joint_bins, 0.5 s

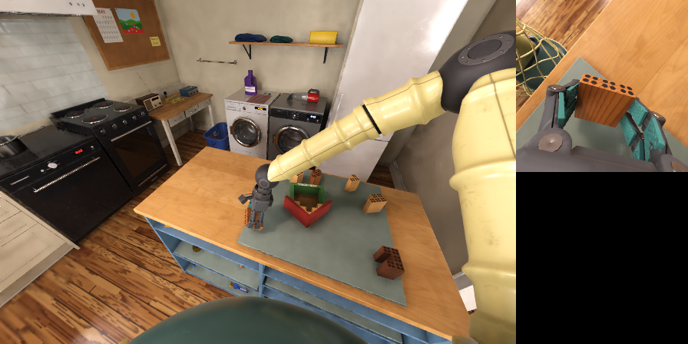R joints 121 6 49 116 -65 -34 158, 545 152 85, -6 21 -98, 95 31 0, 76. Torso joints 701. Base. Camera 132 22 699, 74 20 -65, 26 -97 0

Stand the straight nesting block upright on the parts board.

134 148 104 147 158 204 113 152 127 128 128 128
